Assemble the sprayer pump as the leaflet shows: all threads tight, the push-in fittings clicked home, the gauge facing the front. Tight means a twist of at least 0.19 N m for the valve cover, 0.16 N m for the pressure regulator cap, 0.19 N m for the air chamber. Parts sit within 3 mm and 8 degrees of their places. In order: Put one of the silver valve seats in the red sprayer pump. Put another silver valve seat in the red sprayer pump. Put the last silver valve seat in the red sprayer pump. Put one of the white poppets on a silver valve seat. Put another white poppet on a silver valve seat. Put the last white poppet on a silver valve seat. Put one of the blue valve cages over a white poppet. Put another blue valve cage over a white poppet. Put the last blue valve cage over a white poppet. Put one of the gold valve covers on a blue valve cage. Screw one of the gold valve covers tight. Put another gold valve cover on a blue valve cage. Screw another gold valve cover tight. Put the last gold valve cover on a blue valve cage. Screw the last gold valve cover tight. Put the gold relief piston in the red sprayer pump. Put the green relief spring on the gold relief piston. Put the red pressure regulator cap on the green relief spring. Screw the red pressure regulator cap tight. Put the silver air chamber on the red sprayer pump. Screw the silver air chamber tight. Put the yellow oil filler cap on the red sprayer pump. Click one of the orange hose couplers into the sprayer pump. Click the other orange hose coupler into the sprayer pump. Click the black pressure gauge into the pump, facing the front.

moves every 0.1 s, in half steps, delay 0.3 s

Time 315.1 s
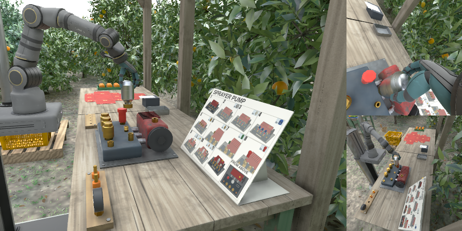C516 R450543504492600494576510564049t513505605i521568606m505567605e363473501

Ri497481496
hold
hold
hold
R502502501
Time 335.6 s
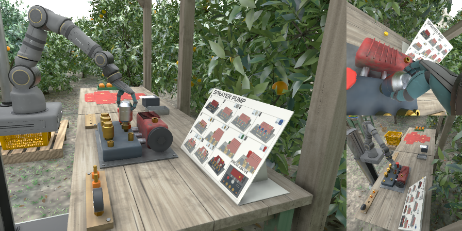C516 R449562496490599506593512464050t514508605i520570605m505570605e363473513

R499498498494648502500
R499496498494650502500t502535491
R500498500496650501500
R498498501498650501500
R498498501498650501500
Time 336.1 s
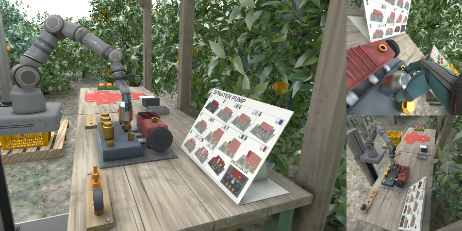C516 R449562496498599512522512403050t515508605i520570605m505570605e371482531

R498498501499650502500
R499498502501648502500
R499498502501648502500
R499500502501648502500
R499498502501620504500
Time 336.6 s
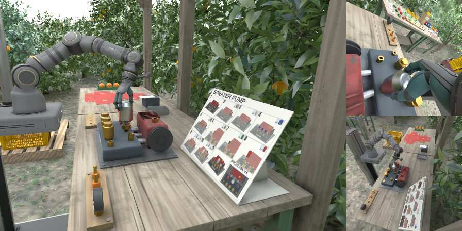C516 R449562496509599507428512432050t513508605i520570605m505571605e387499532

R499498502503576503500
hold
hold
hold
hold
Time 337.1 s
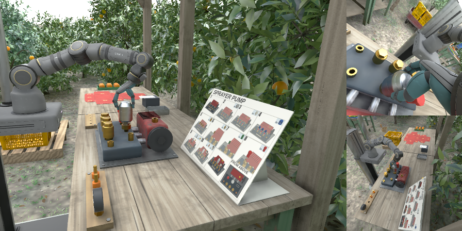C516 R449562496511599500401511497050t513508605i520570605m505570605e395506521

Rt502534491
R500498500500496500500t500517498i499491500m500492499
R498498501500492500500t500499500i500501500m500500501
R498498501500490500500m500501500
R500498500500484500500t500499500i500502500m500502500
R499498498500468500500t499499500i500502500
R499498498500446500500t499498500i500503500m500503500
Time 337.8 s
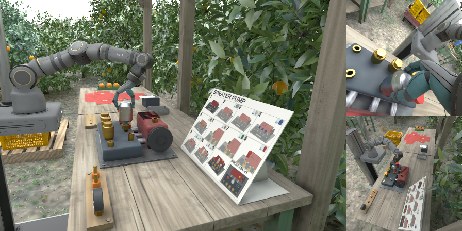C516 R449561496511599501401511496053t514506605i520571605m505571606e395506521

R501500498500412500500t499491499i500508500m500508500
R501500498500384500500t499493500i500506500e453462563
R501498498498364501500t499496500i500503500m500504500
R501498498498354501500t499500500
R501498498498350501500t500502500
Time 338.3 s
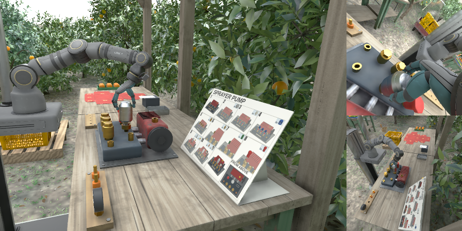C516 R449562496510599505411511455067t513499604i520579605m505578606e392503527

R501498498498350501500
R502500499498350501500t500501500
R502500501498350501500
R502500501500350500500
R503500503500350500500
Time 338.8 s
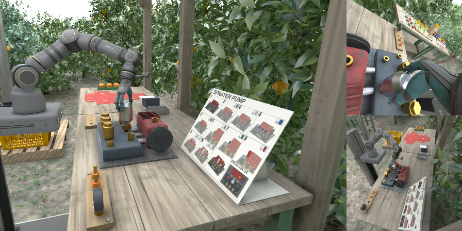C516 R449561495502599511481511403067t513500604i520578605m505579606e376488535

R503502503500352500500
R503500503499354498500
R503498503499362498500
R502494501499370496500
R504492499499374496500
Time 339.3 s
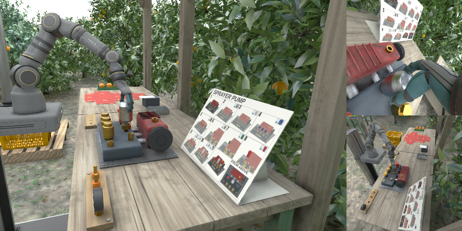C516 R449562496490599508580513441067t513500604i520578605m505579606e364475520

R504494499501374496500
R504494501503368497500
R505496503504360499500
R503496503506354498500
R503496503506350498500
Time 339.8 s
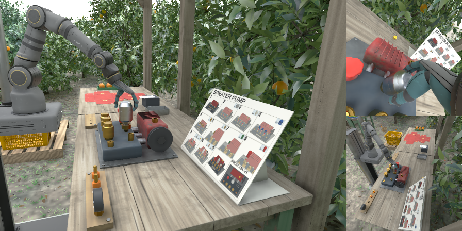C516 R449562496488599496596513525067t513500604i520578605m505579606e364473503

R501498502506350498500
R498500501504350499500
R498500499502350499500
R497500497501352502500
R495500497501352502500
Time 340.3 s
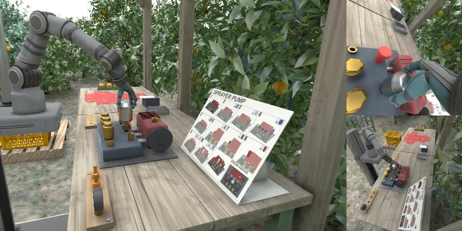C516 R450561497496599489538511592067t513500604i520578605m505579606e376482492

R495500497501352502500
R497500497501352502500
R498500499501352502500
R498498499501366502500
R498498501501406502500
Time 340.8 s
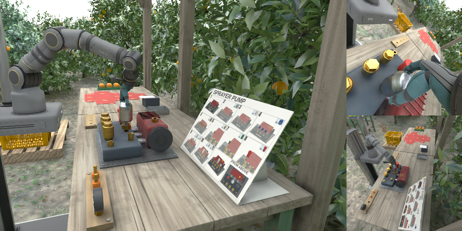C516 R449561496507599491441511580067t513500604i520578605m505579606e390497491

R500498500
hold
hold
hold
hold
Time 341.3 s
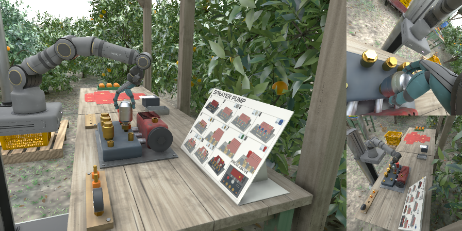C516 R449561496510599498403510523067t513500604i520578605m505579606e393501496

hold
Rt500501500i500499500
Rt500505500i500495500m500496500
hold
Rt500505500i500495500m500496500
Rt500505500i500495500m500495500
Rt500505500i500495500m500495500
Rt499500500i500495500m500495500
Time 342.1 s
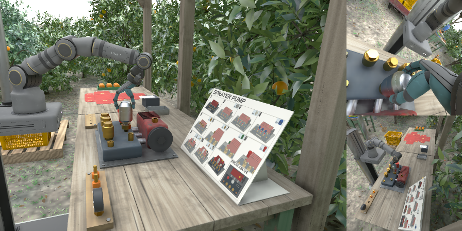C516 R449561496510599498403510522058t513504604i520574605m505576606e393501496

Ri499500500m500495500
Rt500502500i500499500m500499499
Rt501517499i499493499m500494498
Rt502530496i499486499m500488497
Rt503536492i499482498m500484496
Rm500484496
R500500500499520498500t503536491i498481497m500483496
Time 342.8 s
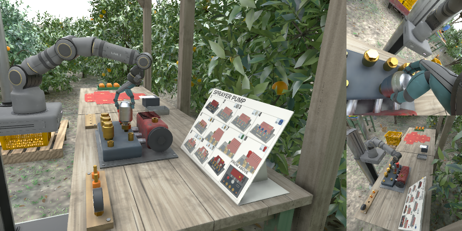C516 R449561496510599498403510522050t513507605i520570605m505570605e393501496

R500500500499550498500
R501500502499588498500t503535491
R501500502500618500500e475468476
R502500501500636500500
R502500501500646500500
R502500501500650500500
